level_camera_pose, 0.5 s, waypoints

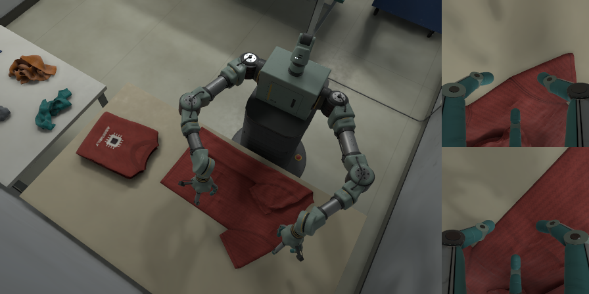R -59 1416 460, -6 98 -18, 34 19 92, 74, tips 0 -45 147, 39 23 147, -39 23 147. L 289 1411 236, -23 96 -18, -76 -29 -59, 78, tips 0 47 147, 41 -23 147, -41 -24 147. Base. Camera 1506, 2 90 44, 100 -2 0
R485854365494598482534519592074t500500500i500500500m500500500 L572853309477596482424471441078t500500500i500500500m500500500 B500500500

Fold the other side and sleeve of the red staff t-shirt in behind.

R484854364494598481533520592074m500500499 L573853308477596482425471440079
